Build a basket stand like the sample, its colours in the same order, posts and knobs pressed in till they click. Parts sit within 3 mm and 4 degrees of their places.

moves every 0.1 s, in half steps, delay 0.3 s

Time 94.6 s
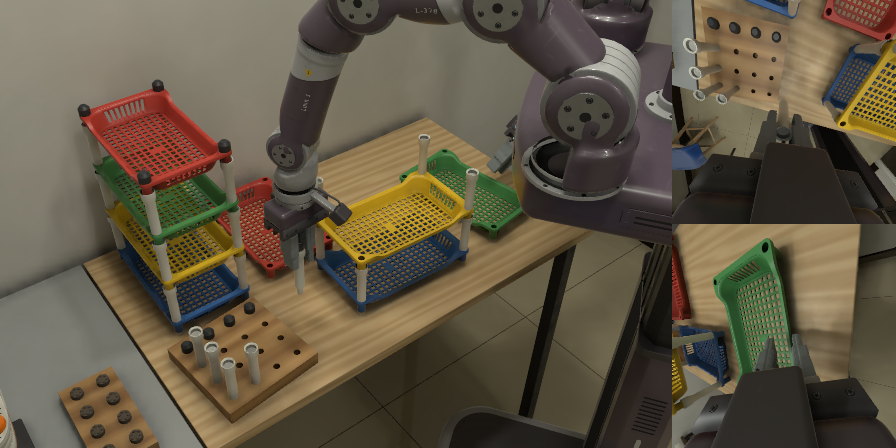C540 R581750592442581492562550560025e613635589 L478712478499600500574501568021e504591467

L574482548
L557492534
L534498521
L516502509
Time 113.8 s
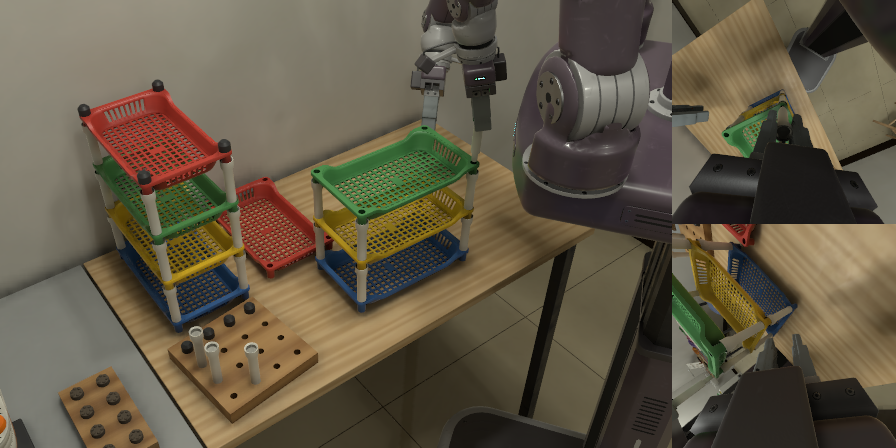C540 R541717581490579440515561578025e562609591 L555681529517599498496499400022e557569489

L504516493
L503520490
L504526489
L503526490
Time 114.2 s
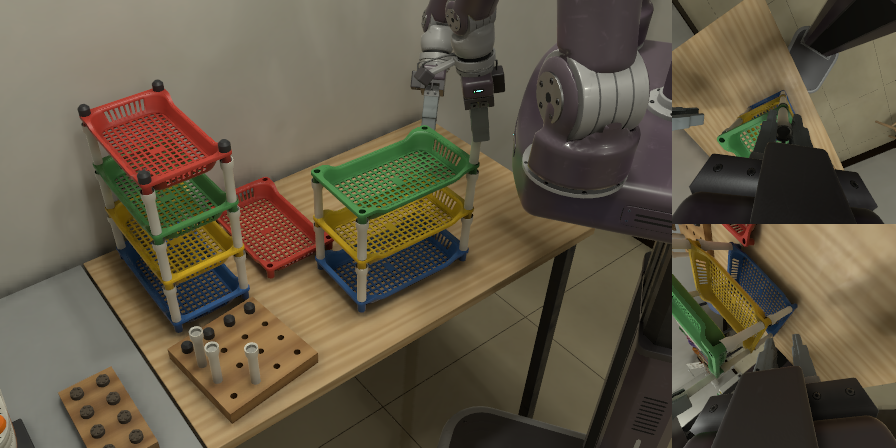C540 R541717581490579440515561578025e562609591 L556686529517599499495500400022e556572491

hold
hold
L500520491
L500518491
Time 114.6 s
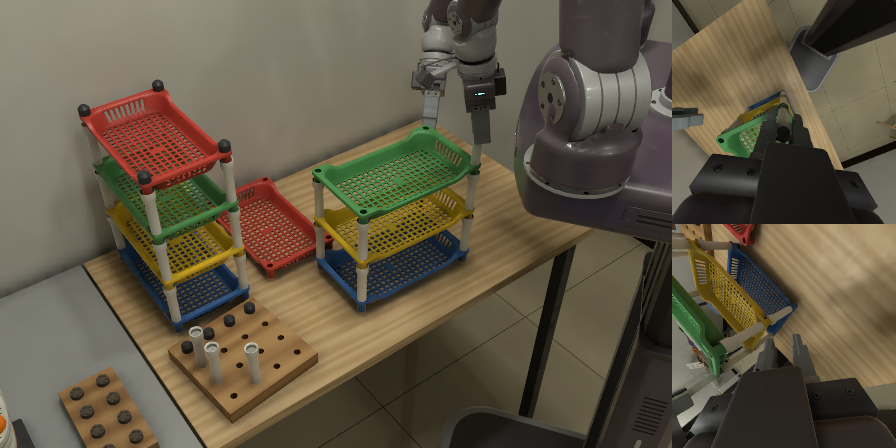C540 R541717581489579440515561578025e562609591 L556687529517599500496500400022e556573491

L501508494
L502500497498500499512
L501498498
hold
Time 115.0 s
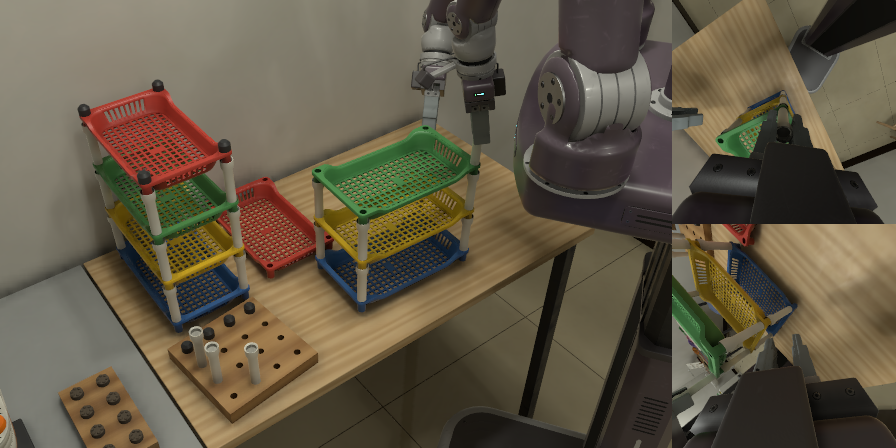C540 R541717581489579440515561578025e562609591 L556687529517599500495501400022e556573491

hold
L503496495
L500484496
L497470498
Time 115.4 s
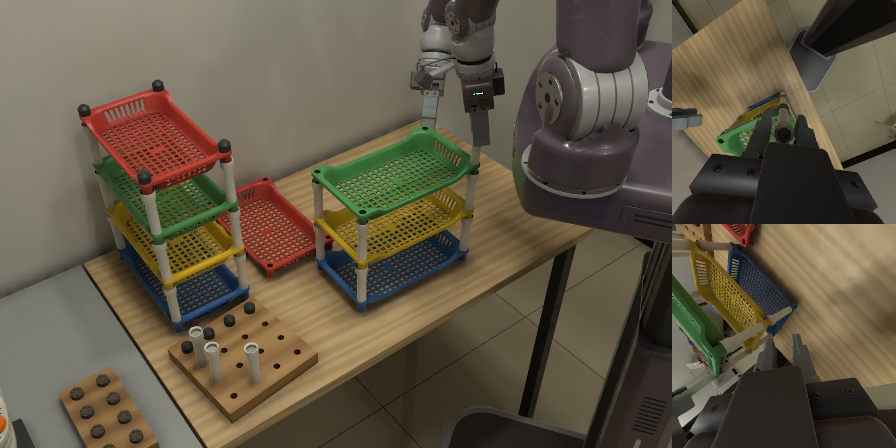C540 R541717581490579440515561578025e562609591 L556687529517599499495500400034e556573491

L494460499
L491458495
L478468483501494503500
L459482470501490503500
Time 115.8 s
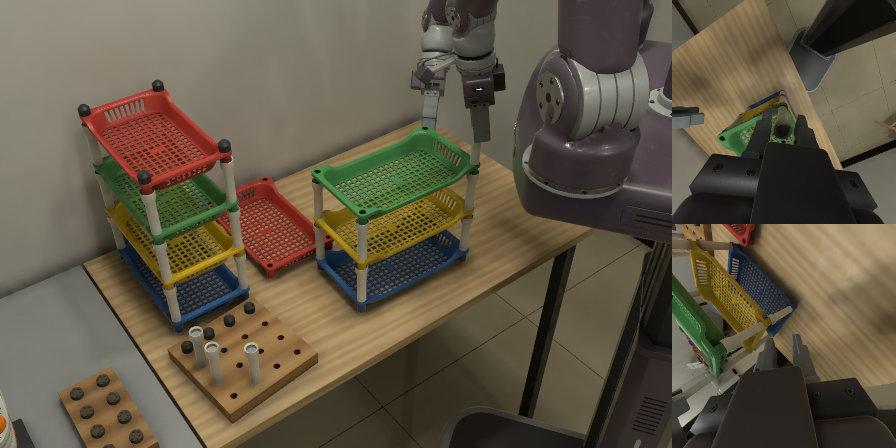C540 R541717581490579440515561578025e562609591 L555684529517599499496500400034e556570489

L437496453503486504500
L419504440504482505500
L411508434503478506500
L410512431501478507500
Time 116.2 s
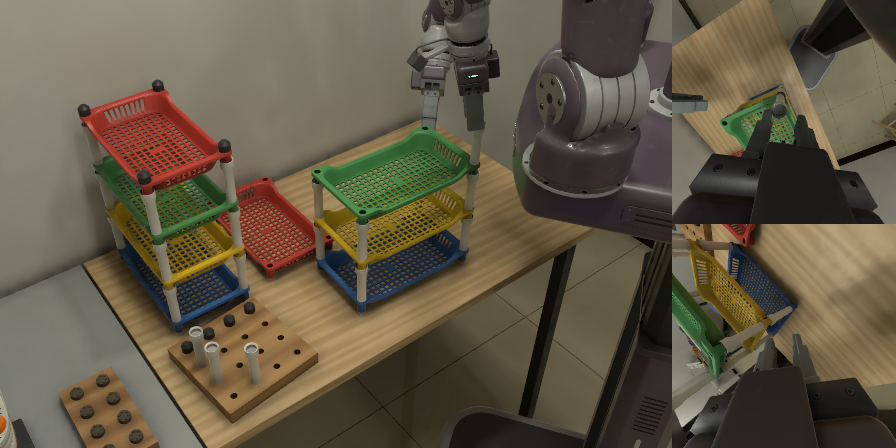C540 R541717581490579440515561578025e562609591 L550677526516599500499500400034e555566484

L412516432501480507500
L412520432501480507500
L413526430501478507500
L416532430499478506500
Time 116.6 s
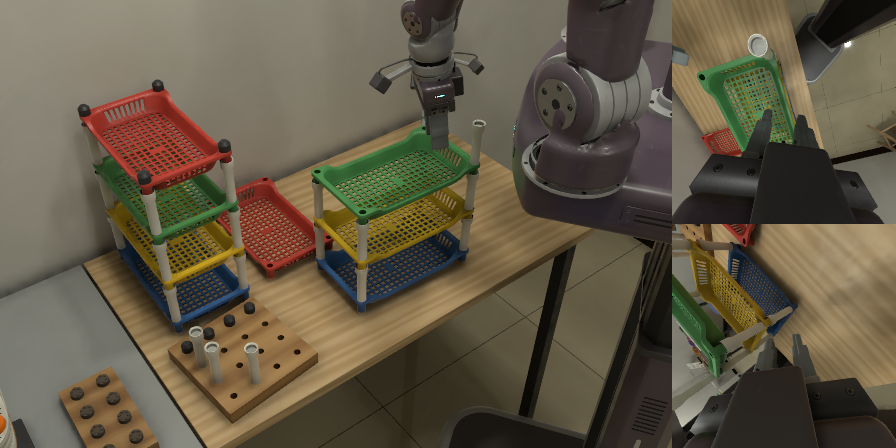C540 R541717581490579440515561578025e562609591 L532679513513599505514503401034e547564477

L419544431498480508500
L424556432498480508500
L427558434496480507500
L427556434496480507500
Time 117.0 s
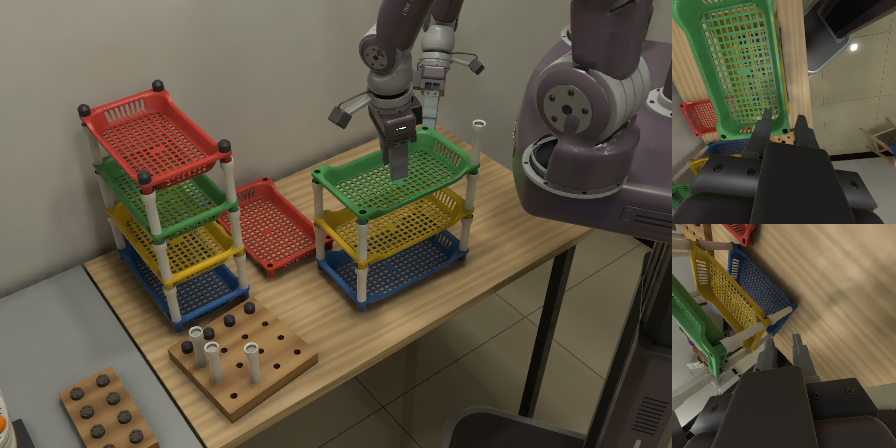C540 R541717581490579440515561578025e562609591 L514684499509599508529505405034e537567470

L424554432497480505500
L424554432497480505500
L424554432495480504500
L425558433495480504500
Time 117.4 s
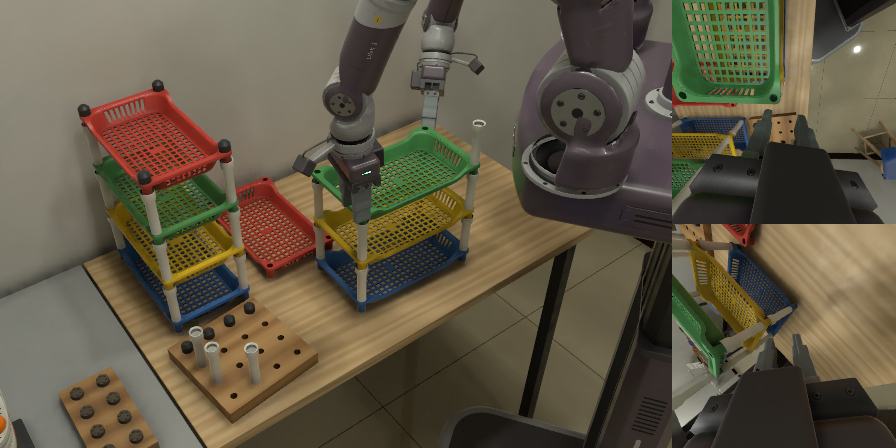C540 R541717581490579440515561578025e562609591 L498696485504600507543504410034e524577466

L426560435495482504500
L428562436494482503500
L431562436494482503500
L431562438495484504500
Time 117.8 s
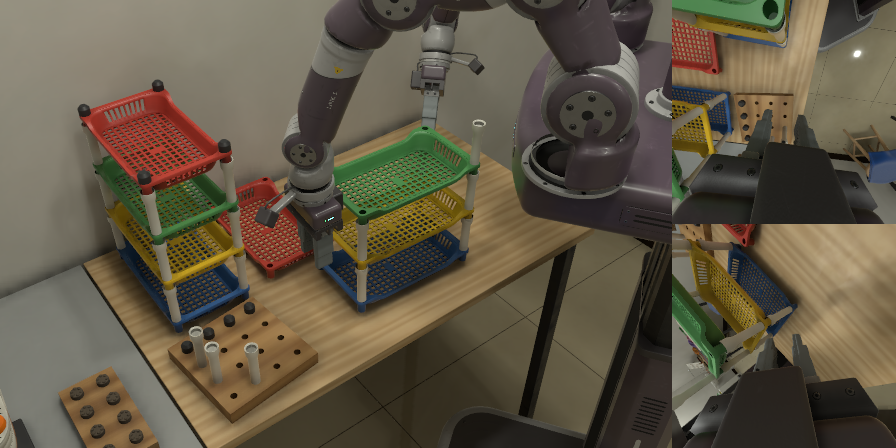C540 R541717581490579440515561578025e563609591 L482708471502600505555503417034e512589459

L434562442496488503500
L443556447
L458542460498498503500
L473526475
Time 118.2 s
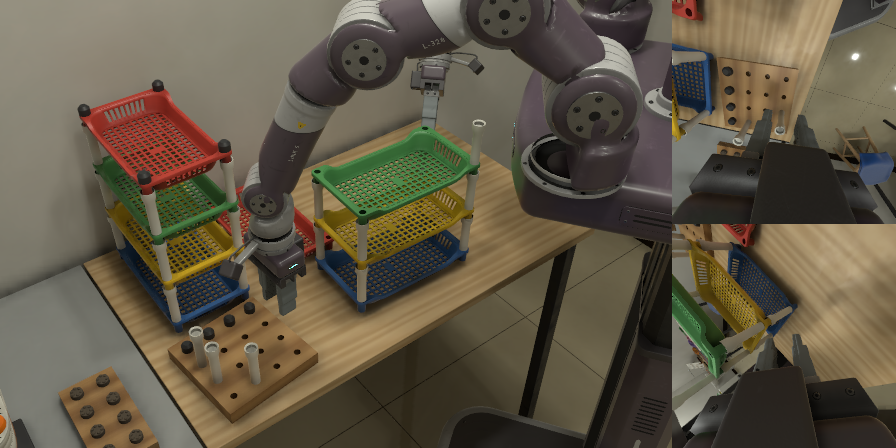C540 R541717581490579440515561578025e563609591 L465723457501600502566501425034e501609450

L488512489
hold
hold
hold
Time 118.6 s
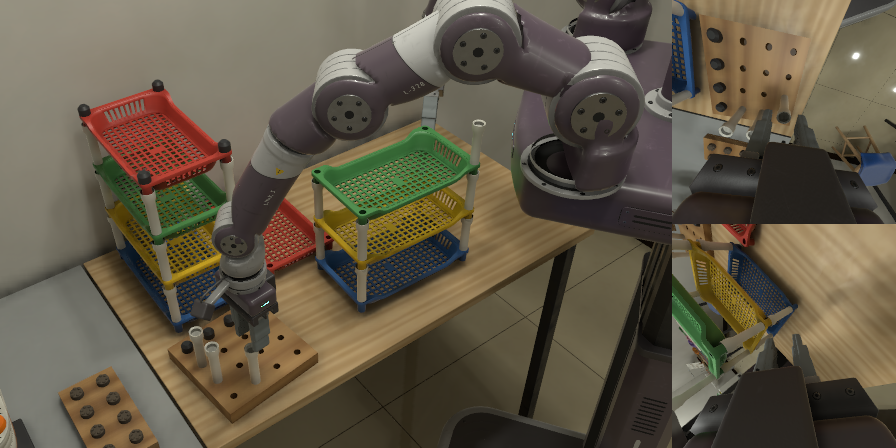C540 R541717581490579440515561578025e563609591 L457731450500600501568500426034e498617447

L501500498
hold
hold
hold
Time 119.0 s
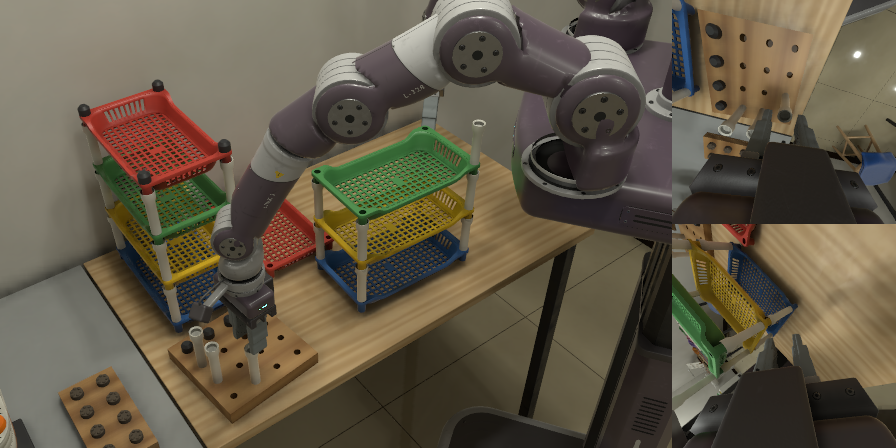C540 R541717581490579440515561578025e563609591 L457731449500600500567501426034e498617447

hold
hold
L502498501
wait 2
L503498499
hold
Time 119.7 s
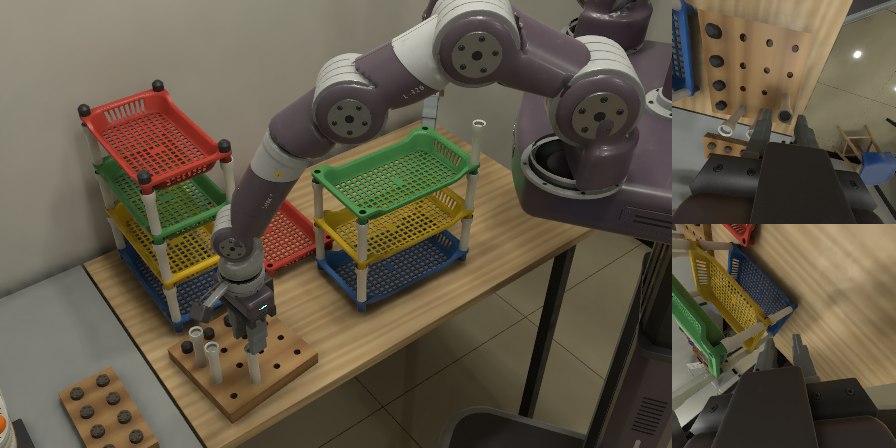C540 R541717581490579440515561578025e563609591 L457731450500600500568501426034e498617447

hold
L502508497
L503520495
L503534495
L502544497
L502540497
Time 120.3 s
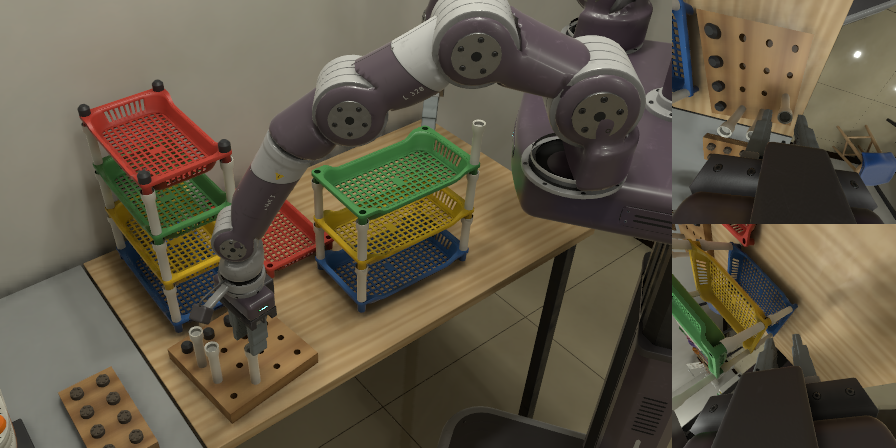C540 R541717581490579440515561578025e563609591 L457733449500600500567501426034e498618447

L501526498
L503510499
L503502499
hold
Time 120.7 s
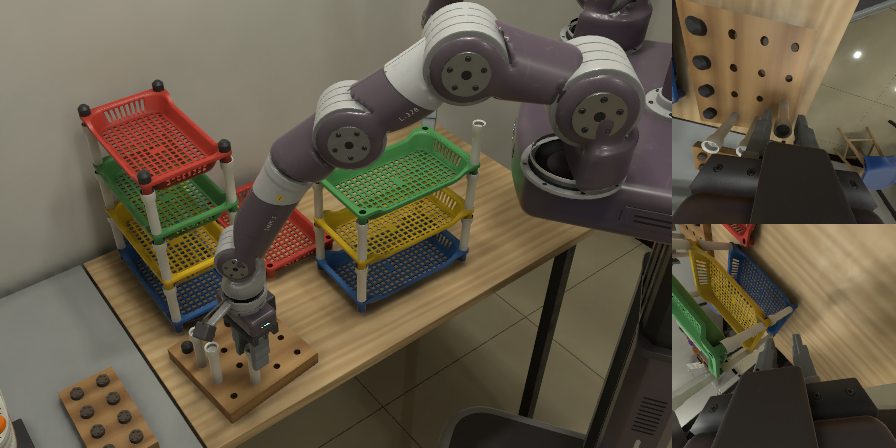C540 R541717581490579440515561578025e563609591 L457741449500600500567500426034e498626447

L501498498500500500466
hold
hold
hold
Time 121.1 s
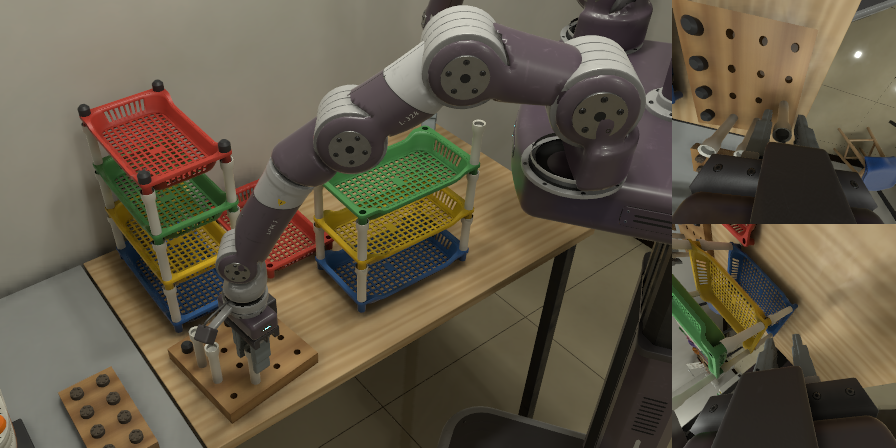C540 R541717581490579440515561578025e563609591 L457742449500600500567501426034e498628447

L503496499
L503484499
L503468499500498500500
L503456502
L509450508500494500500
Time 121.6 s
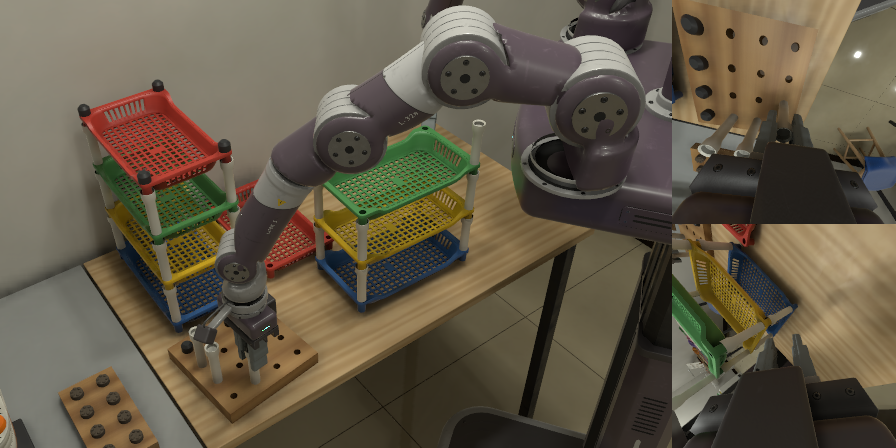C540 R541717581490579440515561578025e563609591 L457742449500600500567500426022e498628447

L523438520501486498500
L536426534501480498500
L548418545499474497500
L556416552499472497500
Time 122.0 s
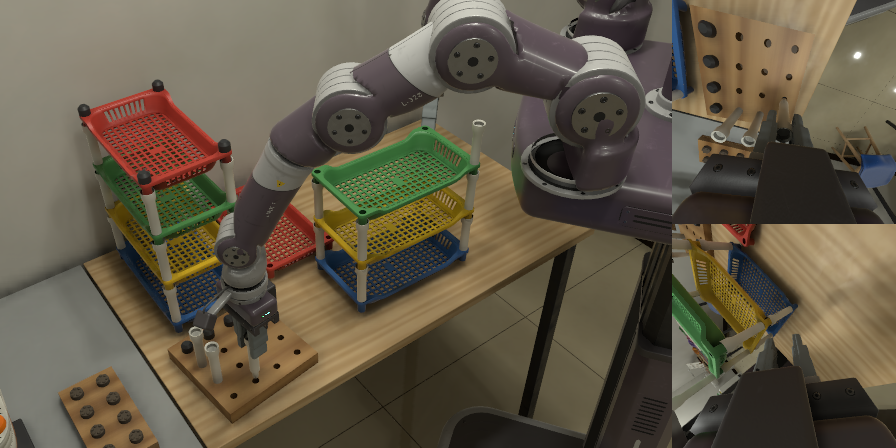C540 R541717581490579440515561578025e563609591 L458734450499600500569501428022e498619447

L557416553501472498500e546420533
L556416555501472498500
L558418556501470498500
L560420557502470497500
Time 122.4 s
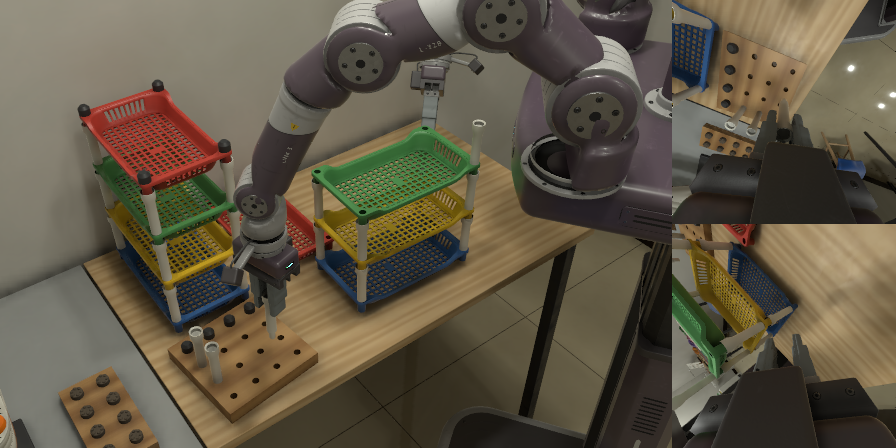C540 R541717581490579440515561578025e563609591 L467717459499600500581500441022e504600453

L560420557502470497500
L562422558502470497500
L563422559501470498500
L562424558501472498500
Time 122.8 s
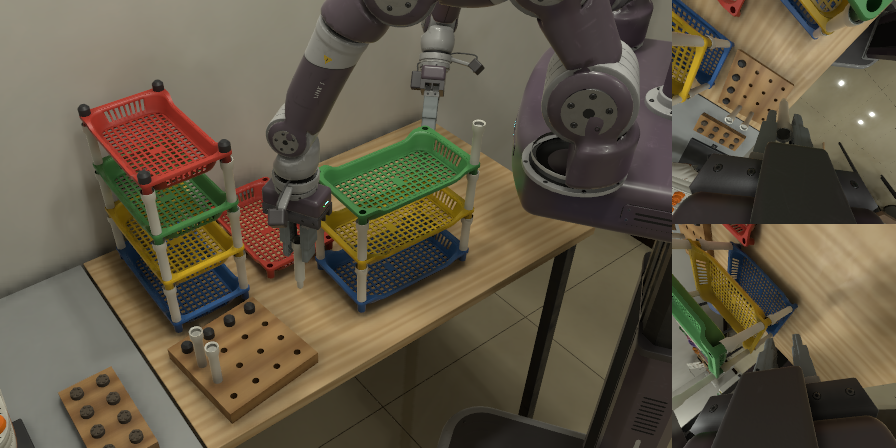C540 R541717581490579440515561578025e562609591 L479700471499600500592501460022e515583460

L565440560502472497500
L563460559502474497500
L550480546502480497500
L533496530501488498500
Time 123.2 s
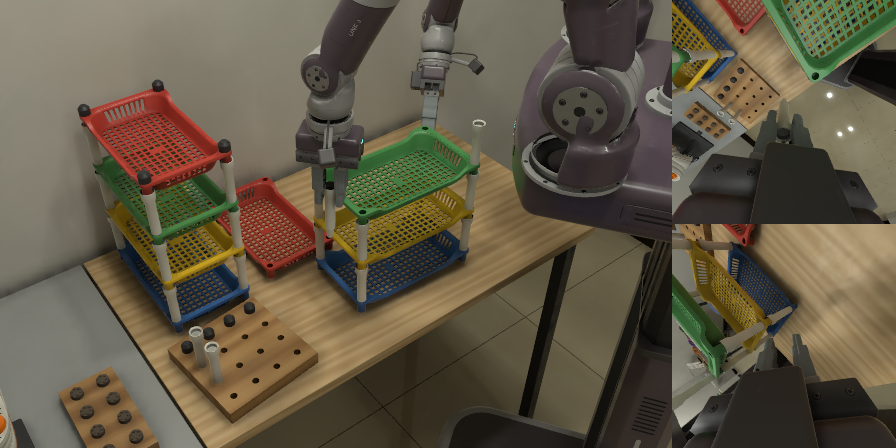C540 R541717581490579440515561578025e562609591 L491683484498600500598502481022e528569464

L518502513
hold
hold
hold
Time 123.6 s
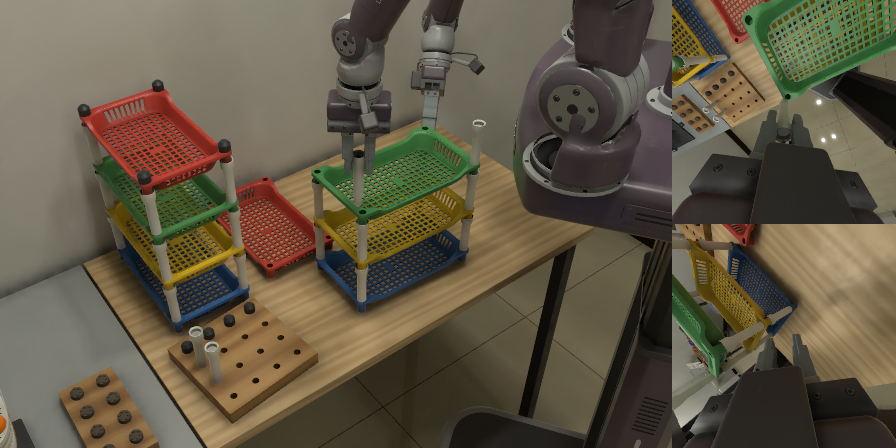C540 R541717581490579440515561578025e562609591 L501678494499600500600501495022e535565468

hold
hold
hold
L503504495e506512494
L507512492e503514495
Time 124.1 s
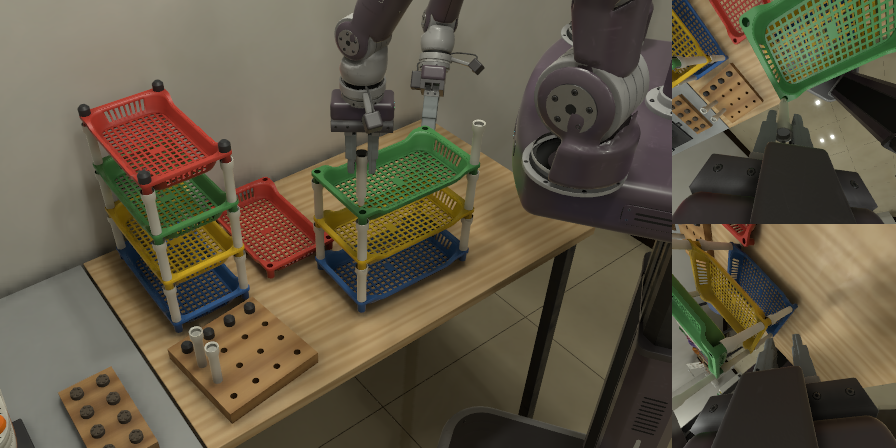C540 R541717581490579440515561578025e562609591 L502678494500600500600500496022e536565468

L507520492
L502524497
L501528498
L501528498
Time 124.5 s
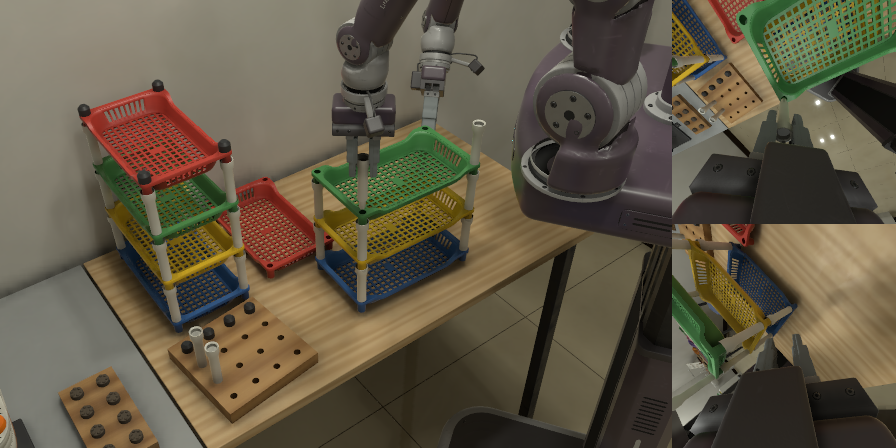C540 R541717581490579440515561578025e563609591 L503680494500600500600500496022e536567468

L502522497
L506516494
L507516492
L508522491
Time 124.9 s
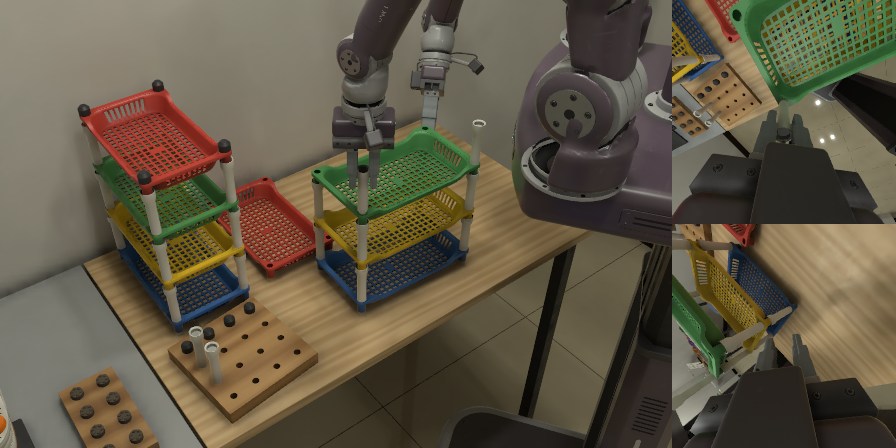C540 R541717581490579440515561578025e563609591 L503687494500600500600500496022e534570470

hold
R498500499
hold
hold
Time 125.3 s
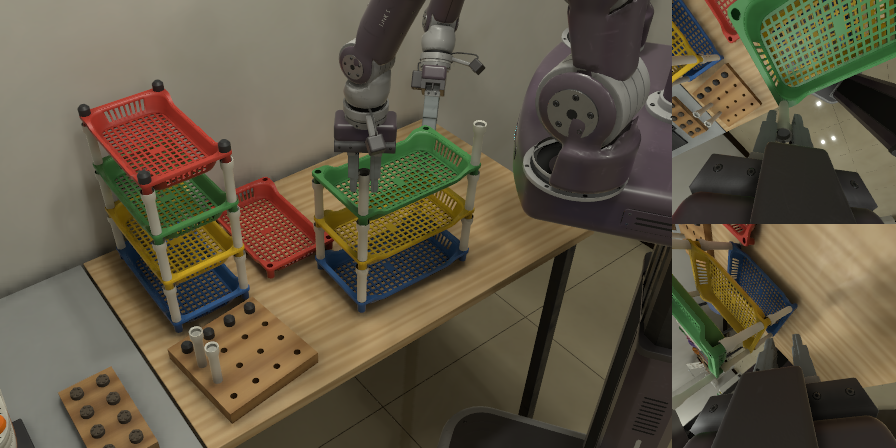C540 R541717581489579440515561578025e562609591 L503687493499600500600501496023e533571470

L505508496
L502500497499500497512
L501498498
hold
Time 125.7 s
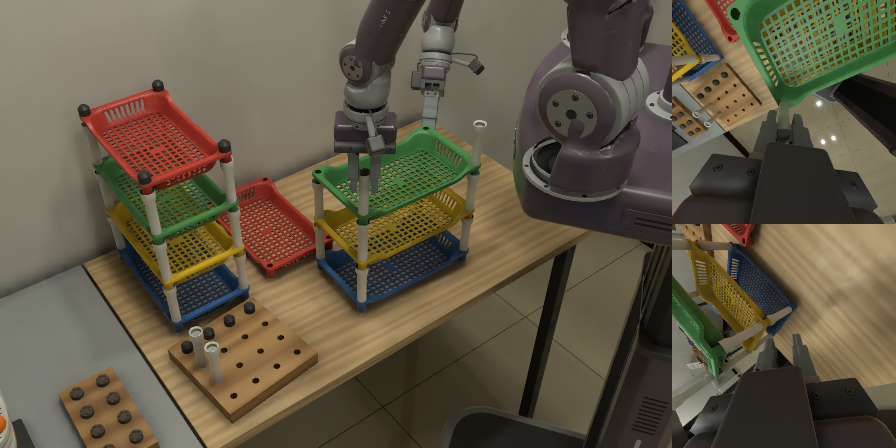C540 R541718581490579440515561578025e562609591 L503687493499600500600501496022e533571470

hold
L503496495
L502486497
L501474498
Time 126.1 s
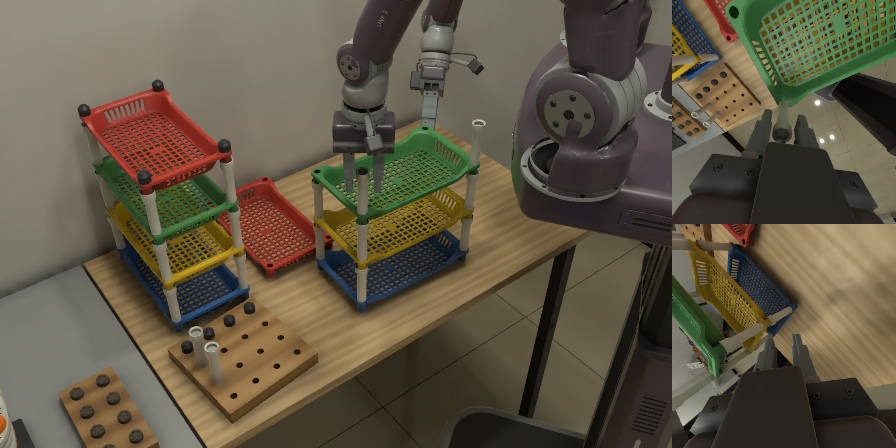C540 R541718581490579440515561578025e562609591 L503687494500600500600500496034e533571470

L499460497500498500500
L497450494500496500500
L480452482503492499500
L461464467504486500500
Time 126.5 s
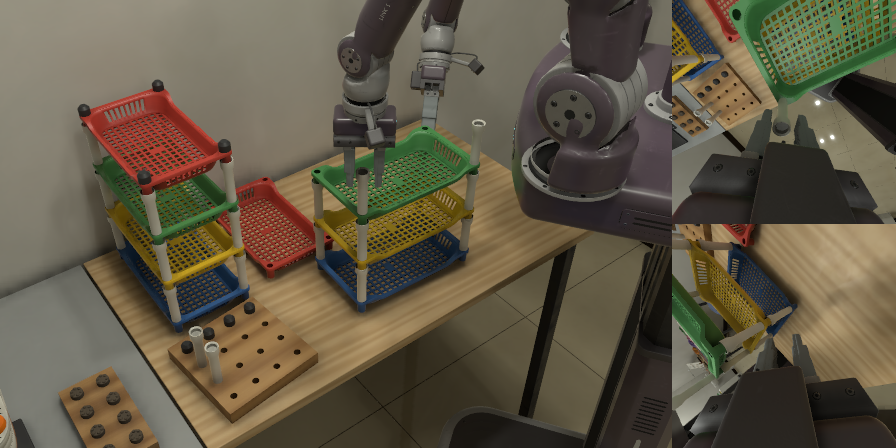C540 R541717581490579440515561578025e563609591 L503684494500600500600500496034e534569469

L440486452504480500500
L426510444504476500500
L424536443504476500500
L431558447503476502500
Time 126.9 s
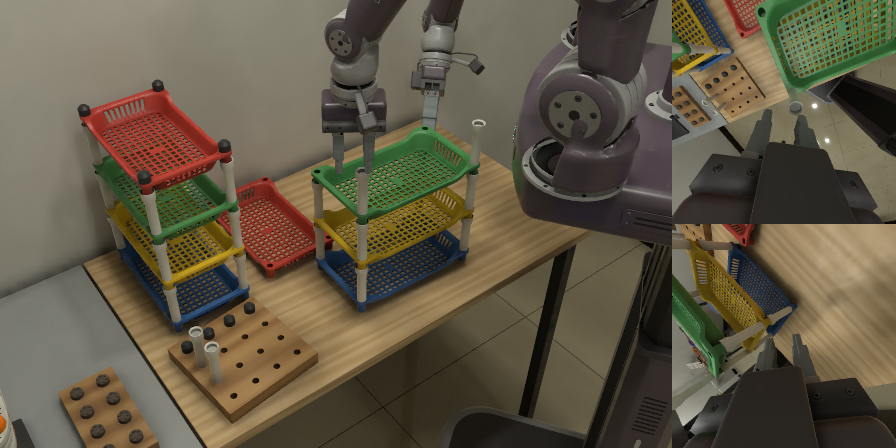C540 R541717581490579440515561578025e563609591 L497675489500600502600500504034e536564464

L438570451503476502500
L440574455505476503500
L441574453504476505500
L440572452504476505500
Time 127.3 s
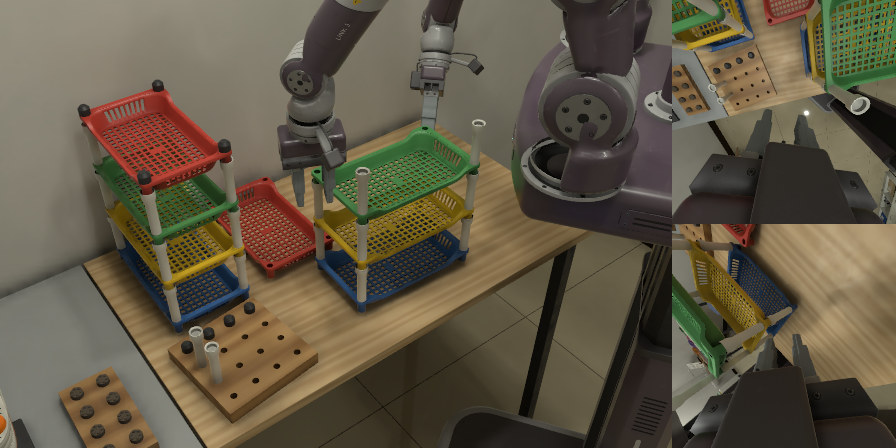C540 R541717581490579440515561578025e563609591 L480686477500600506597499524034e521574459

L437570453504476505500
L435572452504476505500
L438572451504476505500
L440572452504476505500
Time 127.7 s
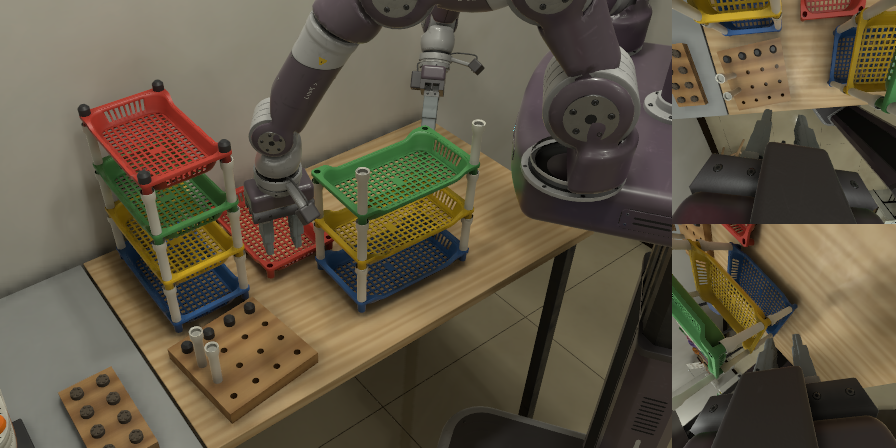C540 R541717581490579440515561578025e563609591 L467701467497600509592499540034e510588454

L439572454504476505500
L439572454504476505500
L444568457503478506500
L451562461502480505500
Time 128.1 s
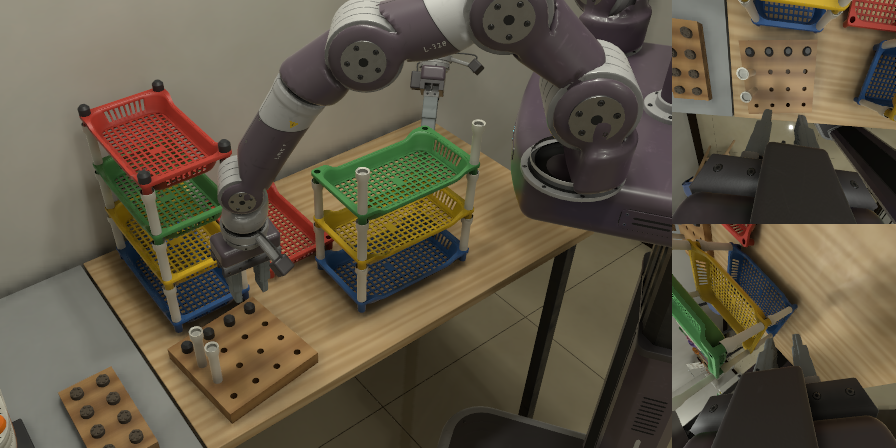C540 R541717581490579440515561578025e563609591 L455715459494599512584499554034e503601449

L465544473502486505500
L478528483503492504500
L491512492501496503500
hold
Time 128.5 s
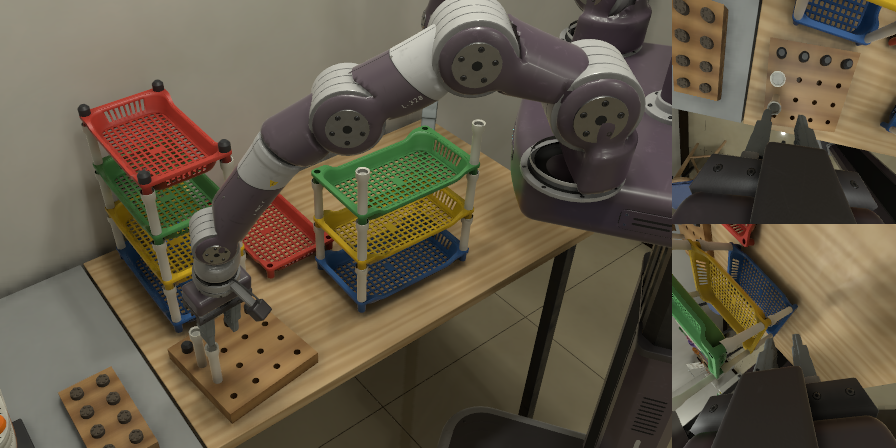C540 R541717581490579440515561578025e563609591 L444729450490599513575499566034e497619443

L503500499
hold
hold
hold
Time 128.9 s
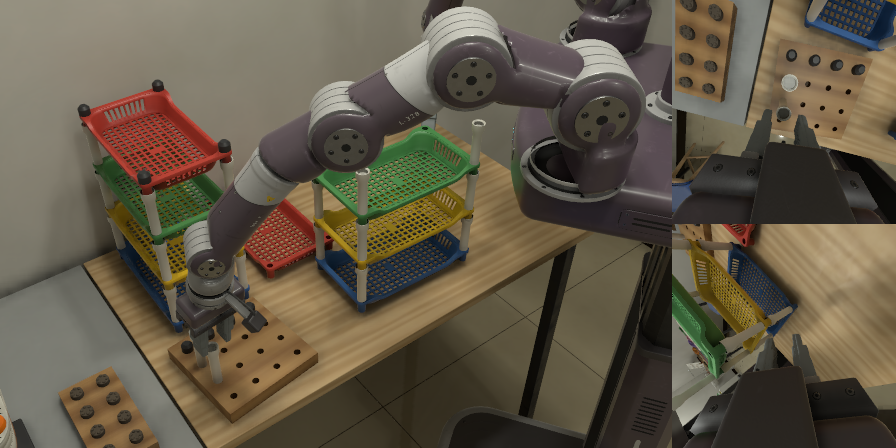C540 R541717581490579440515561578025e563609591 L442731449488598513573500568034e497624442

hold
L499506502
L498518503
L497534505
L494544506
L496538507
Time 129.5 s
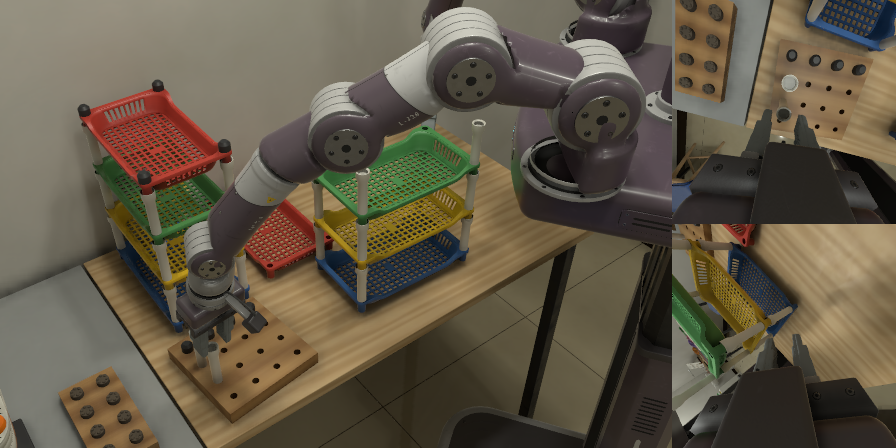C540 R541717581490579440515561578025e563609591 L441732449488598513574500568034e496625442

L498524503
L500510500
L503502499
hold
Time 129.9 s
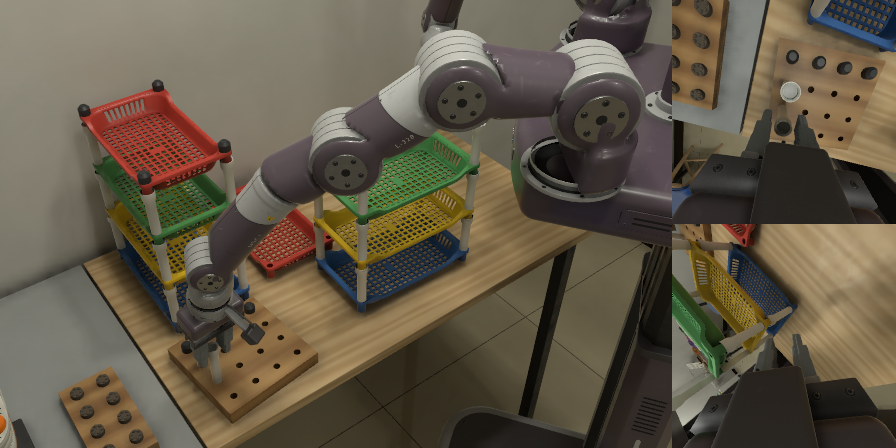C540 R541717581490579440515561578025e563609591 L440740450489599513574499568034e496634443

L503498499500500500466
hold
hold
hold
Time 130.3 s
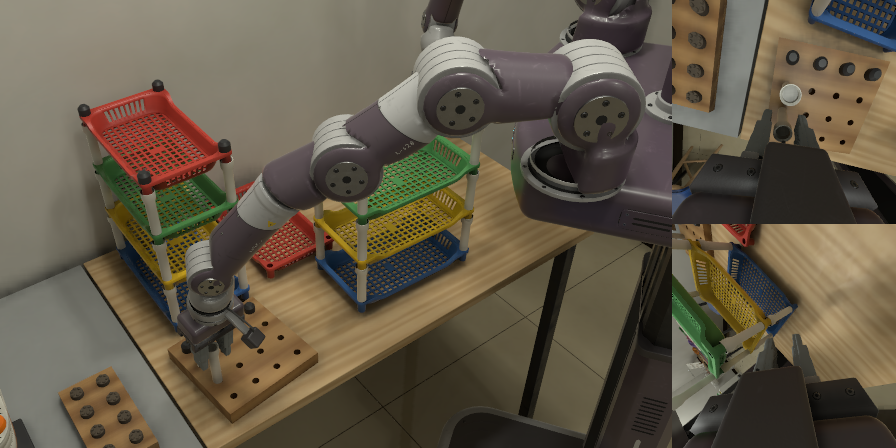C540 R541717581490579440515561578025e563609591 L440742451488598513574500568034e497636443

L501496498
L501486498
L501472498
L503460502
L508452507
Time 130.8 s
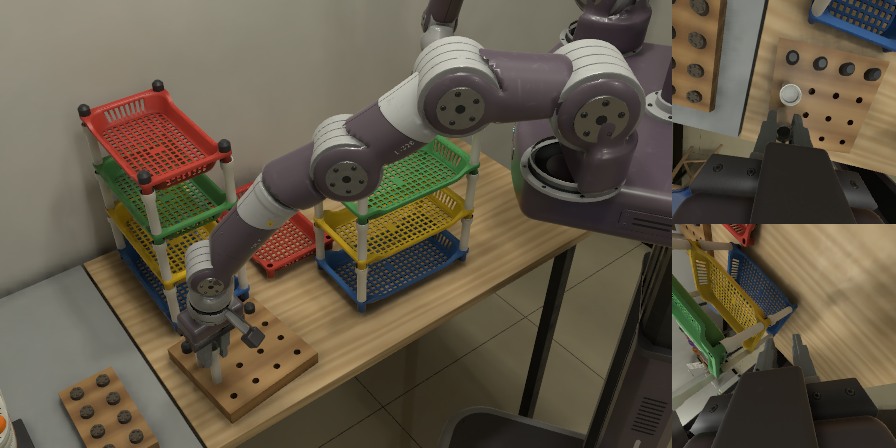C540 R541717581490579440515561578025e563609591 L440742451489599513574500568022e497636443

L520446521500500500500
L533438535
L546432549
L554426558
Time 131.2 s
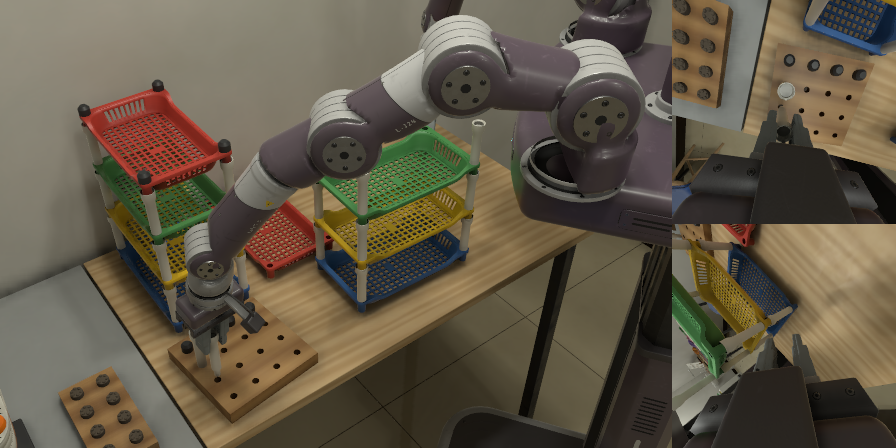C540 R541717581490579440515561578025e563609591 L442732453488598513573500568022e497624444

L557424562
L557426562
L559428563
L558428565
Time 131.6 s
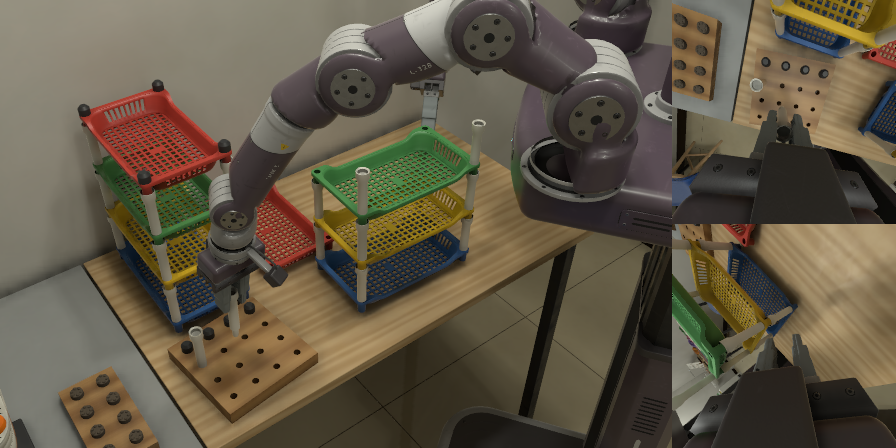C540 R541717581490579440515561578025e563609591 L450718463487598512573501568022e500609450

L558430565e548438534
L558430565
L559430566
L561432567
